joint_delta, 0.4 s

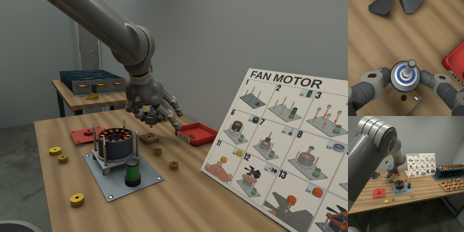R joints 64 42 28 90 5 54 -18, 619 -336 874, 45 31 -84, 61 -79 4, 36, tips 0 -32 175, 30 94 176, 0 27 177, -30 96 176. Torso joints 657. Camera 223 -852 1111, 66 67 -33, 73 -69 5

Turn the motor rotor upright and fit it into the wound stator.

R529512521504531497474485t500537484i500500500m500448470r500500500
